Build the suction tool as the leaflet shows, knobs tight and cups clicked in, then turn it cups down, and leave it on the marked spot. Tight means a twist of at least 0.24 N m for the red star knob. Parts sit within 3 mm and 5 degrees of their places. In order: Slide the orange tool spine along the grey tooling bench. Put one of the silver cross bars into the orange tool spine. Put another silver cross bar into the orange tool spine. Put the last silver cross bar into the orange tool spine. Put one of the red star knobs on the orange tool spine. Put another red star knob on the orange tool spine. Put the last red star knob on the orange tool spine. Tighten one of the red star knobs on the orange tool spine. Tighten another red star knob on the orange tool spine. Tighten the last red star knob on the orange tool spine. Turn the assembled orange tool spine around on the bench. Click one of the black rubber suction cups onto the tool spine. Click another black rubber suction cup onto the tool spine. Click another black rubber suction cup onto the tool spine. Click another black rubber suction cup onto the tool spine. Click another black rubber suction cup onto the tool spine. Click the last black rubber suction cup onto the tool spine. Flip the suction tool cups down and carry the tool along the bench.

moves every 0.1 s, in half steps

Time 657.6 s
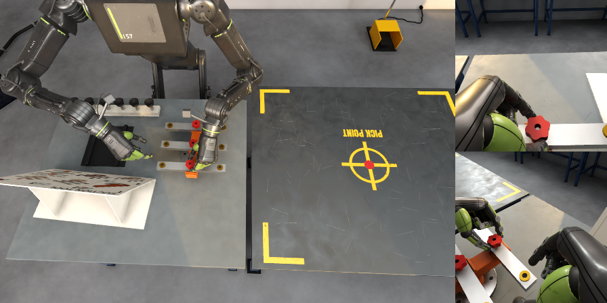C563 R428700353551582526546500411029t515516624i515577625m506544574r490540566l479539560e324669397 L462716344444582487478501597017t515477624i515435626m507455563r490457556l478458551e518705437

Lt502479495i503519494
L500506503t502477494i503520493
L499506501503502500500
L499504501
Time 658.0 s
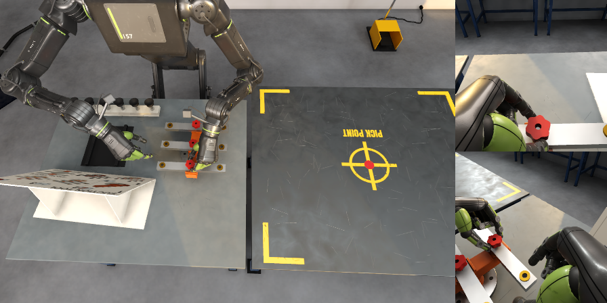C563 R428700353551582526546500411029t515516624i515577625m506544574r490540566l479539560e324669397 L462717344444582487478500598017t515477624i515436625m507455563r490457556l478458551e518705437

L500504503
L499498501500500500500
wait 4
Lt501484496i502514496
Lt500495499i500504499
Lt500501500i500499500
Lt500503500i500497500
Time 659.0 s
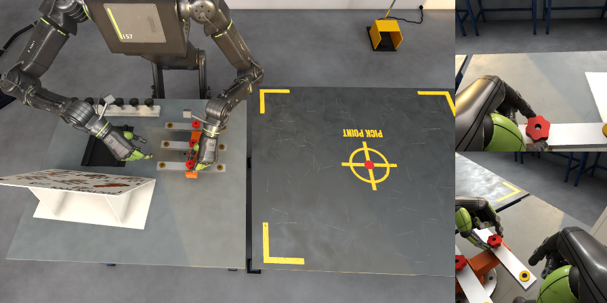C563 R428700352551582526546500411029t515516624i515577625m506544574r490540566l479539560e324669397 L462716344443582488479500598019t515478624i515434626m507455563r490457556l478458551e518705437

Lt500505500i500494500m500500501
Lt500510500i500487500m500499503r500501502l500501501
Lt500506500i500489500m500502507r500502506l501502505
Lt500501500i500494500m499502508r500502504l500502504
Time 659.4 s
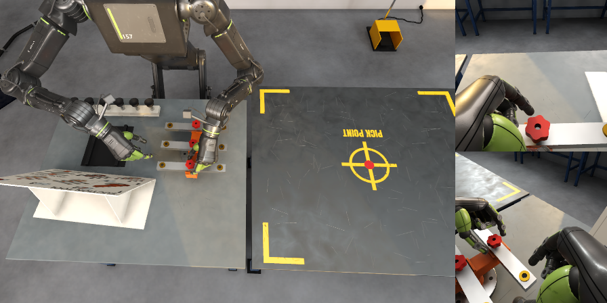C563 R428700352551582527546500411029t515516624i515577625m506544574r490540566l479539560e324669397 L462717344444582488479500598033t515486625i515423626m507455566r490458558l478459552e518705437

Lm499502507r500502506l501502504
Li500501500m500500504r500501505l500501505
Lt500499500m500500502
Lm500500501
